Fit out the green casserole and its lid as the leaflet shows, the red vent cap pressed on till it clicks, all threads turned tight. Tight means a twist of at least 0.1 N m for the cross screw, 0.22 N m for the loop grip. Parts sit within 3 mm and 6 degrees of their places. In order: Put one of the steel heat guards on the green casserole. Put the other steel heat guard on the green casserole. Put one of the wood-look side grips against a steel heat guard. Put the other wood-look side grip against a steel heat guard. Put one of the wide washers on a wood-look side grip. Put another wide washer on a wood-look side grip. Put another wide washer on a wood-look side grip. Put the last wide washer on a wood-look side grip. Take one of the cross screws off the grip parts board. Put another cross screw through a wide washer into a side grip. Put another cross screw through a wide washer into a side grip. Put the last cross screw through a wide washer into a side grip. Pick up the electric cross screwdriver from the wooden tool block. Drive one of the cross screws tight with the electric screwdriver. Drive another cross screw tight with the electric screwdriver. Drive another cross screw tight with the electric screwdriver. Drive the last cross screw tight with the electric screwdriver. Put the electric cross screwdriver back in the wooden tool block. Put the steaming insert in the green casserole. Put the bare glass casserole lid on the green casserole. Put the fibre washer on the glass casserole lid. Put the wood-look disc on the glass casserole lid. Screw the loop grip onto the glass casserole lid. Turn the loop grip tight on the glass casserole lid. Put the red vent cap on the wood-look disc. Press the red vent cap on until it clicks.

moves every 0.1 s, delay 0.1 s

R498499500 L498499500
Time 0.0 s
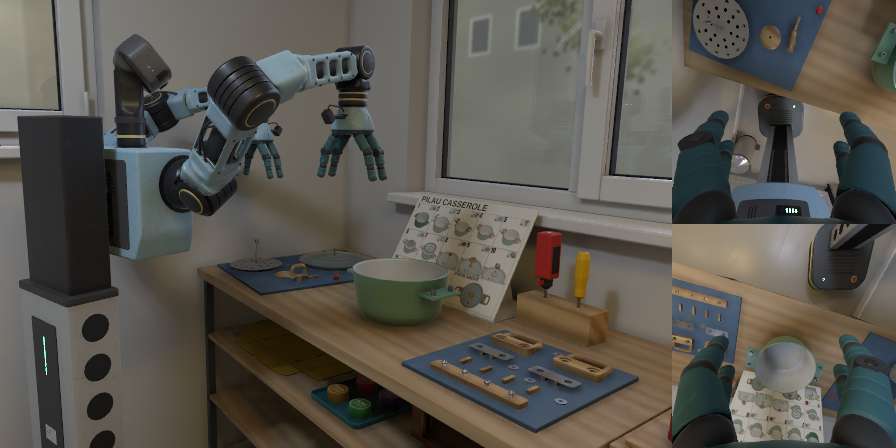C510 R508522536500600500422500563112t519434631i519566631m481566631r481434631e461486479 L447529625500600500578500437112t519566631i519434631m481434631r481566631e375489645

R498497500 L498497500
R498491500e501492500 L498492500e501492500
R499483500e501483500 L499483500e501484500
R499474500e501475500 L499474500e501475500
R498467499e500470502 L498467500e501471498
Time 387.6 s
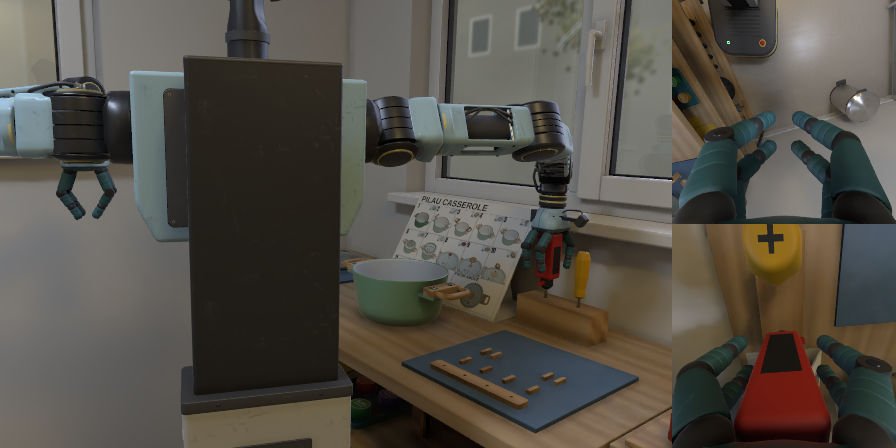C510 R625576561499600500414499449071t519454631i519542631m481547630r481459631e588500496 L379541516500600500403500474016t519516631i519484631m481484631r481516631e339500452

hold
Rt500507500i500491500m500488500r500509500
Rt500507500i500492499m500490499r500508499
Rt500507500i500492499m500492499r500508499
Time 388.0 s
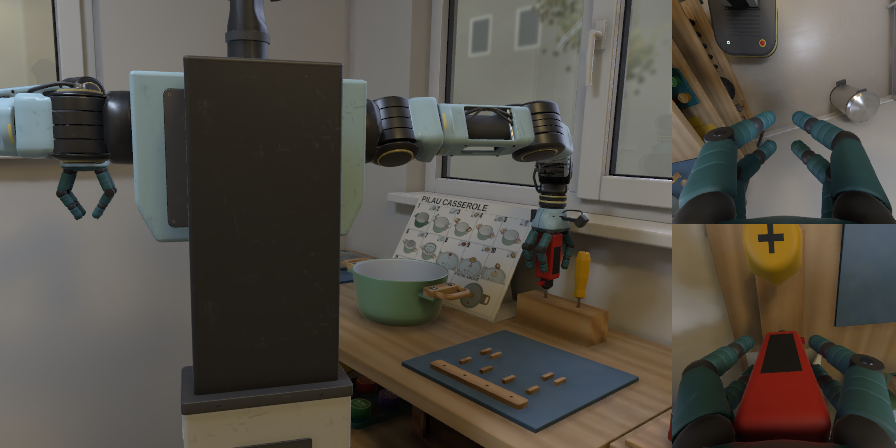C510 R625576561499600500414499449053t519463631i519532631m481534631r481468631e588500496 L379541516500600500403500474016t519516631i519484631m481484631r481516631e339500452

Rt500508499i500493499m500493499r500508499
Rt500507499i500493499m500494499r500507499
Ri500496500m500496500
R499496499t500501501i500499501m500500501r500503500
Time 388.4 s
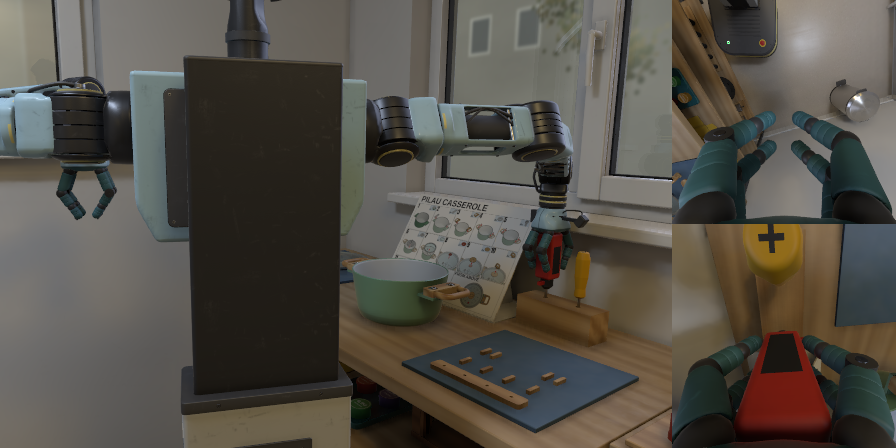C510 R625576561499600500414499449039t519471630i519526630m481527630r481473630e588500496 L379541516500600500403500474016t519516631i519484631m481484631r481516631e339500452

R499487499t500500501i500500501m500501501r500502500
R499475499m500502500r500501500
R499459499t500499500i500501500m500502500
R499448499m500501500r500499500
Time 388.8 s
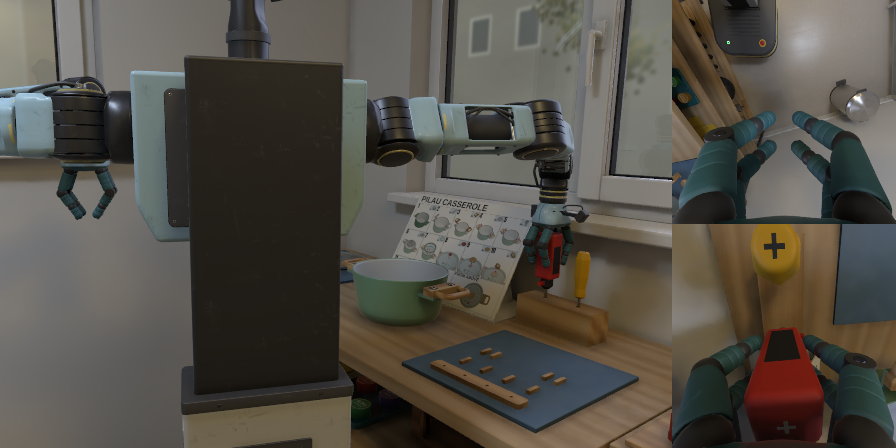C510 R625570561499600500414499449041t519470631i519527631m481529631r481473631e589499495 L379541516500600500403500474016t519516631i519484631m481484631r481516631e339500452

R499443498
R498445498t500497500i500504500m500504500r500495500
R492453498500501500500t500490500i500513500m500511500r500487500e502499494
R485464497500502500500e502499492
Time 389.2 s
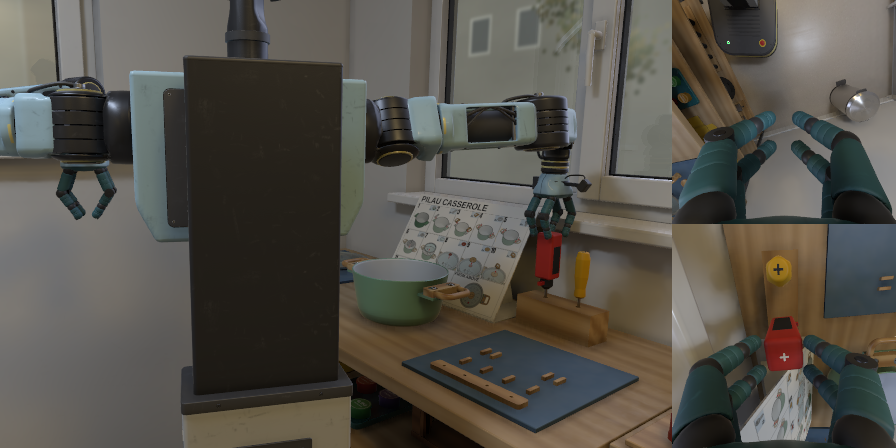C510 R624552561500600500414500449048t519466631i519531631m481532631r481469631e589496492 L379541515500600500403500474016t519516631i519484631m481484631r481516631e339500452

R485478497
hold
hold
hold
